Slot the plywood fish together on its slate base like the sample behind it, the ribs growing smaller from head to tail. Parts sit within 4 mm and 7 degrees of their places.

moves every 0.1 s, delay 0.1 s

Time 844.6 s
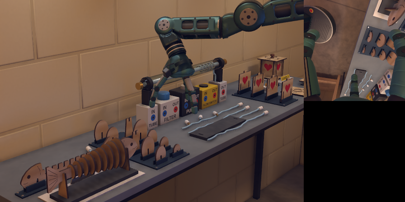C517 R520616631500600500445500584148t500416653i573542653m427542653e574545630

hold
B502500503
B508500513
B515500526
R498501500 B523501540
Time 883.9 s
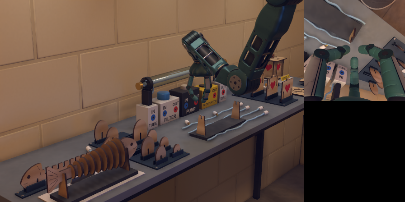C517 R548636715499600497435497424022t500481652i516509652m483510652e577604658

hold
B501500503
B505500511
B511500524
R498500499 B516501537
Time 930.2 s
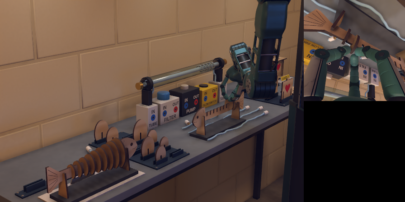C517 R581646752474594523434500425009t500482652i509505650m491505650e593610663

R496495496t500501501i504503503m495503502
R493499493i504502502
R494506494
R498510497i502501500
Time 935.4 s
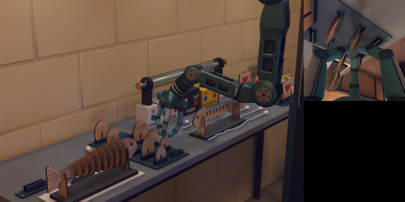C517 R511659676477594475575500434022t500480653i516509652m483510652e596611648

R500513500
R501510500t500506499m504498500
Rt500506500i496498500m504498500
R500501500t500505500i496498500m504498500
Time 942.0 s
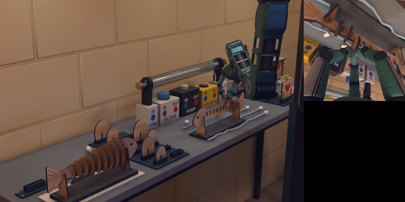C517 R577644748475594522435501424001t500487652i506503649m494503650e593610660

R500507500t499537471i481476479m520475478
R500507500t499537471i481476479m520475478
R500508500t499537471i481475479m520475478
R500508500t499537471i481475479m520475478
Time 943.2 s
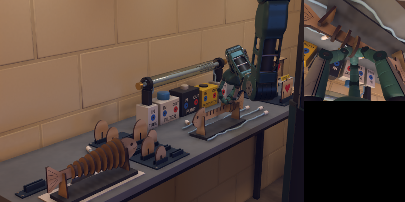C517 R577649748475594522435501424001t500487652i506503649m494503650e593610659

Rt500499500i501500500m499500500
Rt500499500i501501500m499501500
R499500500t500499498i502501499m499501499
R500498500t500499499i502501500m498501500
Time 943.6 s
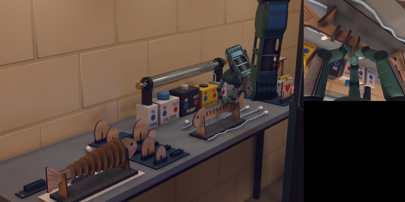C517 R577649748475594522435500424006t500484653i508504650m493504651e593610659

R500493500t500499499i502501500m498501500
R500487500m498501500
R500485500
R500487500m500500499
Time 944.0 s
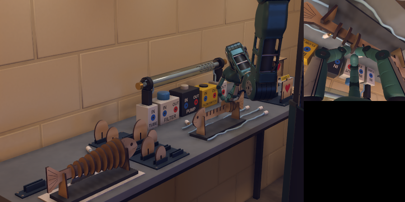C517 R577645748475594522435500424010t500483652i510506650m491505651e593610660

R498492497t500501500i502501501m497502501
R494497493i504502502m496502502
R494503492t500500501m496503502
R497508495i503502501
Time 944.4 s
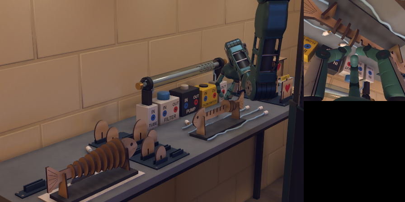C517 R575643746475594522435500424014t500484652i512507651m487507652e593610659

R499510498i502501501
R500511499t500499500m499501500
R500511499
R500510499
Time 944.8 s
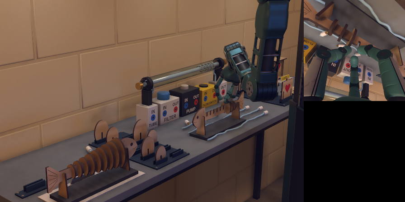C517 R575646746475594522435501424016t500484652i514508652m486508652e593611658

R500508499t500498501
Rt500497502
Rt500496502
R499507498t500495503
hold
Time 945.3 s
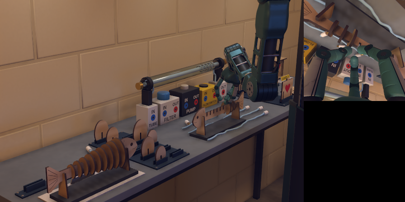C517 R575646746475594523435502424015t500486651i514508652m486508652e593611658

R499501498t500492503i502501500m498501500
R499491497t500491503
R494482492498497500500t500492502i502501500
R487476483499494500500t500499500
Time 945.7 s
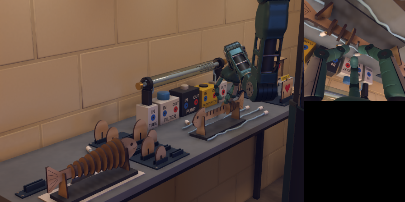C517 R575644745475594522435501424023t500478654i516509652m484509652e593611658

R480481471499490500500t500503499
R475492462499485499500
R472501459499482498500
R472504459499481498500
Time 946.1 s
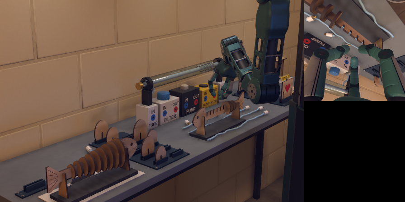C517 R566638732474595516449501414022t500480653i516509652m484509652e593611653

R472503461499480499500
R473503462498480499500
R473503463499480499500
R473504462499480499500
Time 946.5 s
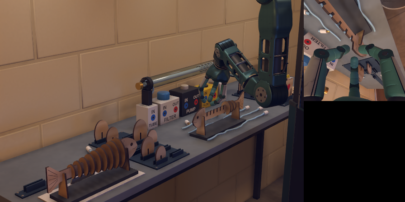C517 R554639716473596507475500403022t500480653i516509652m484509652e598611644

R473503461499481498500
R473503461499481498500
R472503462500480499500
R472503462500480499500
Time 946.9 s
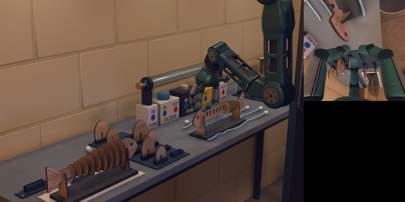C517 R542641697475597499507501400022t500480653i516509652m484509652e604610641

R473503461500480498500
R473503461499481498500
R472503462500481499500
R472503462500480499500
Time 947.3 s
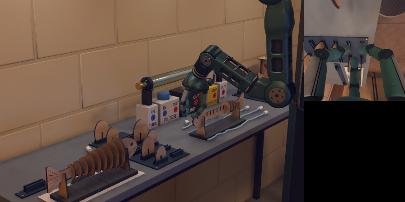C517 R532642683479598494531500405022t500480653i516509652m484509652e605610644

R472504461500480499500
R472503461500480499500
R472503461500481499500
R472503460501481498500
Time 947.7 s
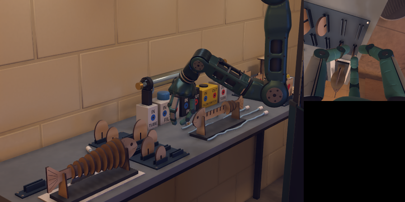C517 R520643667483598489557501418022t500480653i516509652m484509652e601611647

R472506460501483499500
R473512462500487499500
R480518472499492500500
R490521485499496500500
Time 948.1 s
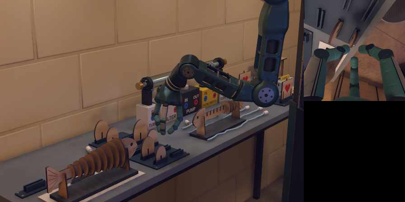C517 R509647651488599488573500432022t500480653i516509652m484509652e592611648

R498518496
hold
R501502501500500501500
hold
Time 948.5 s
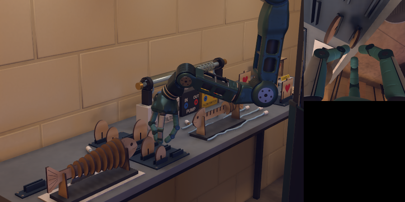C517 R507653649489598487575500433022t500480653i516509652m484509652e591611648

hold
R500505500
R500510500
R500513500
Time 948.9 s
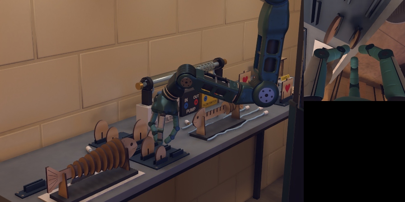C517 R507654649488598487575500434022t500480653i516509652m484509652e592611648

R500513500t500504499i498499500m502499500
R500513500t500506499i496498500m504498500
R500511500t500505500
R500506500t500504500i496498500m504498500
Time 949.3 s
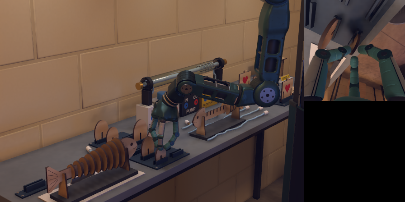C517 R507660648488598487575500434015t500485652i514508652m486508652e593611648

Rt500504500i496498500m504498500
Rt500505500i496498500m504498500
Rt500499500i499500500m504497500
Rm505497500
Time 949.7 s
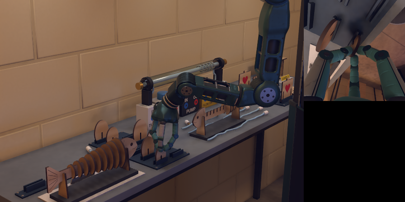C517 R507661649488598487575500433010t500487653i511507653m489507653e593611648

Rt500499499m506497499
Rt500510496i490494495m508495495
Rt500523488i475486483m522487483
Rt500533478i465480468m532481468
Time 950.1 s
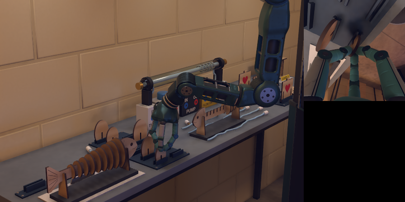C517 R507661648488598487575500433005t500486653i508505651m493504652e593611648

Rt500535475i467481467m534480465
R500498500i468481469m533480467
R500490500t500534476i467481467m534481465
R500480501
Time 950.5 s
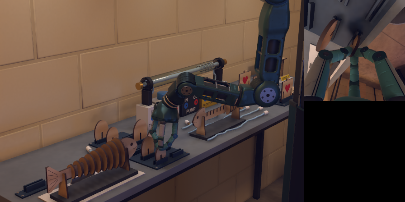C517 R507660649488598487575500433000t500487652i505503650m495503651e593611648

R501471502500501500500
R504466506500503500500
R511467516500507500500
R518472527500510499500
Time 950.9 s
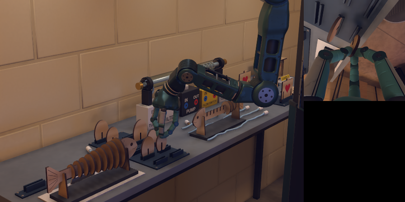C517 R509648650487598487573501431000t500487652i505503650m495503650e592611648

R524481534500514499500
R527487538500518500500
R527490539500519500500
R526490538500519499500
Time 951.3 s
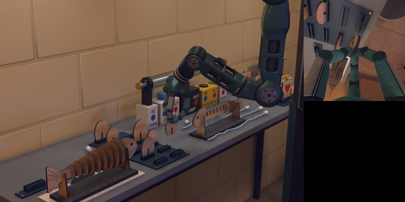C517 R519640665485598490556500417000t500487652i505503650m495503650e596611648

R526491538501519499500
R526491538501520499500
R526490538501520500500
R526490538500519500500
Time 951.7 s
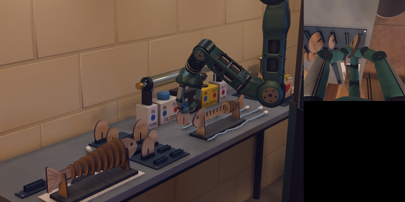C517 R530636681483598494531500405000t500487652i505503650m495503650e599611647

R527491538500519499500
R526490538501519499500
R526490538501519499500
R525490538501519499500
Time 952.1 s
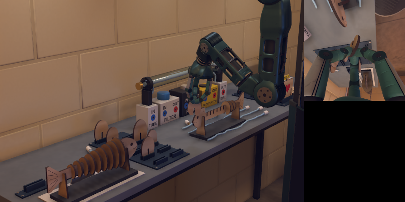C517 R541632697482598499504500400000t500487652i505503650m495503650e597611647

R526491538500519499500
R526490539500519500500
R526490539501519500500
R526490538501520499500
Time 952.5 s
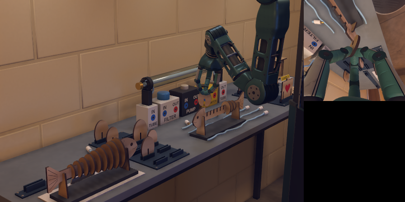C517 R553627715482598504473499404000t500487652i505503650m495503650e591611654

R526490538500520499500
R526490538500519499500
R526491539501519499500
R526492539501518499500
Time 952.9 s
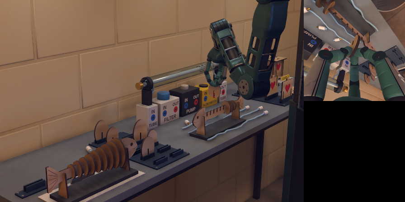C517 R563624729485598508450500413000t500487652i505503650m495503650e587610663

R524502535500514500500
R520513529500510500500
R513523518
R505527507501502499500
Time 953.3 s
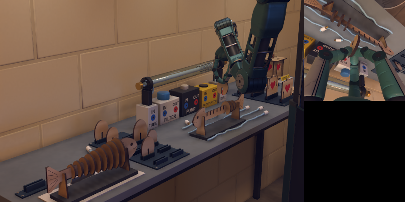C517 R572626743486599511435499424000t500487652i505503650m495503650e586607672

R501526500
R499521499
R500513499
R500505500
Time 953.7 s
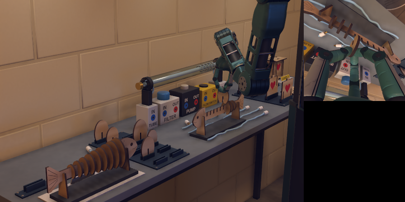C517 R573636743487599511434500425000t500487652i505503650m495503650e588609668

hold
hold
hold
R500501500
R500502501
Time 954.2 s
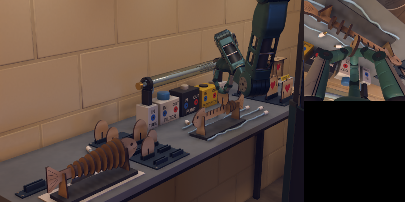C517 R573636743487599511434500425000t500487652i505503650m495503650e588609668

R500503501
R500503501
R500504500
R500505500
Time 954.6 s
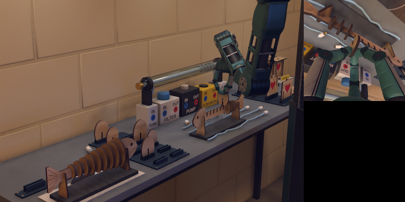C517 R573638744487599511434500425000t500487652i505503650m495503650e588609667

R500506499
R500506499
R500505500
R499505500
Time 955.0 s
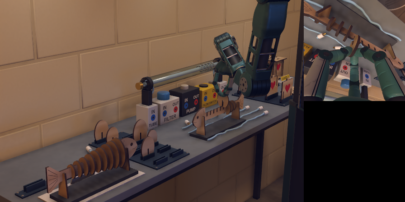C517 R573640744487599511434500425000t500487652i505503650m495503650e589609666

R499506500
R500506500
R500507500
R500507500
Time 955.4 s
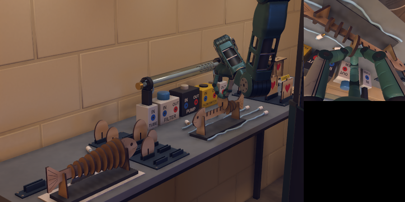C517 R573642744487599512434500425000t500487652i505503650m495503650e589609666

R500507500
R500506500
R500506500
R500506500
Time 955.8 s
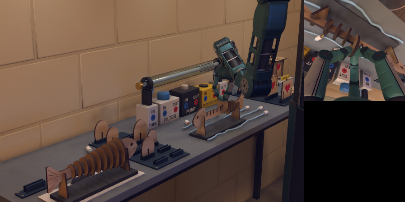C517 R573644744487599511434500425000t500487652i505503650m495503650e589609665

R500507500
R500507500
R500507500
R500506500
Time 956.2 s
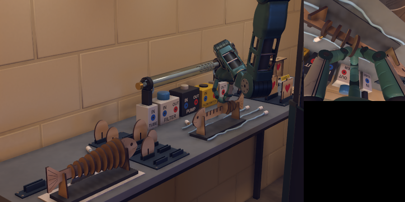C517 R573647744487599511434500425000t500487652i505503650m495503650e590610664

hold
hold
R500501500
hold
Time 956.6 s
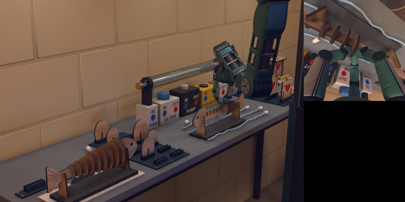C517 R573648744487599511434500425000t500487652i505503650m495503650e590610664

Rt500526484i474485477m527484476
Rt500510496i490494494m510494494
R500500500t500499500i501500500m499500500
Rt500499500
R499499500t500499499i501501499m499501499
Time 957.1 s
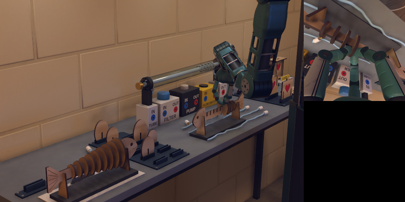C517 R573648744487599511434500425004t500485653i507504651m493504651e590610664

R499498500t500499499i502501499m499501499
R500496501t500498499i502501500m498501500
R500491501m498501500
R500487500
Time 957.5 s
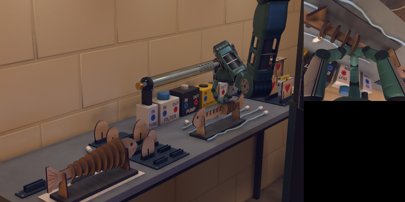C517 R573647744487599511434500425009t500483652i509505650m491505651e590610664

R500487500t500501500
R500490499i503502501m496502501
R497495495i504503501
R494500492i505503501m496502501
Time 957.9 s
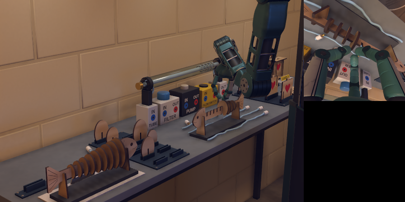C517 R573642743487599512434500425011t500483652i510506651m489506651e589609665

R495505493i503502501
R497508496i502501501
R499509498
R500508499m499501501
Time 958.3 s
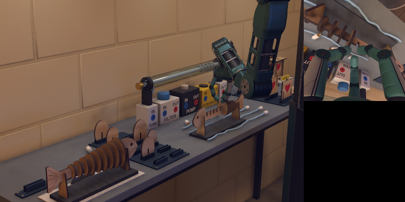C517 R571645741487599512434501425016t500484652i514508652m486508652e589610663

R500507500t500499501
R500507499
Rt500497502
Rt500495502
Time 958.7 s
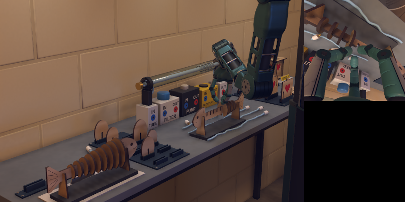C517 R571645741487598513434501425015t500486651i514508652m485509653e590610663

Rt500495503
Rt500494503
R499504499t500491503i502501500m498501499
R499496499t500490503
R497486498499499501500m498501500
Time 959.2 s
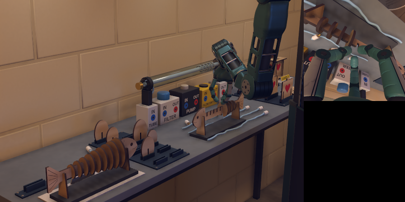C517 R571645741488598512434501425018t500483652i515509652m485509652e590610662

R488479492500495501500
R479479483500490501500t500502499
R473487478501485501500t500504499
R472496477501482502500t500504499
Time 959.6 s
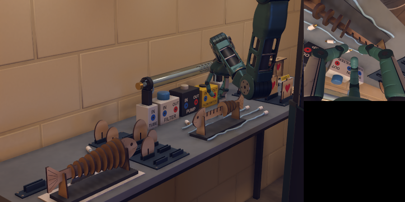C517 R565638736485598511442500419024t500477653i516509652m483510653e589610662

R472502477501481502500
R472503478500481503500
R473503479500481503500
R473503479500481502500
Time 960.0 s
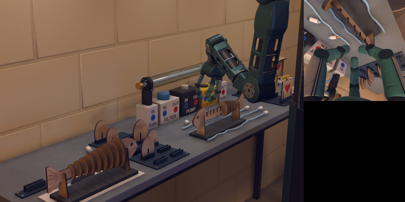C517 R552638726480598507469500405022t500480653i516509652m483510653e591611655

R473503478500481502500
R472502478500481503500
R473502479500481503500
R473502479500481503500
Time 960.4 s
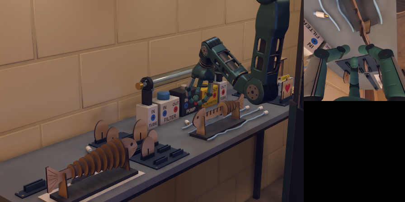C517 R540639717476597501496500400022t500480653i516509652m483510653e592611652

R473503479500481503500
R472503479500481503500
R472502479499481502500
R472502479499481502500
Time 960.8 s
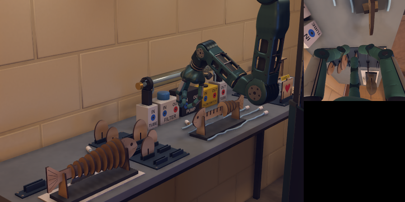C517 R529640708473596494524500403022t500480653i516509652m483510653e592611652

R472502479499482503500
R473503479499482503500
R473502479499481502500
R473502479499481502500
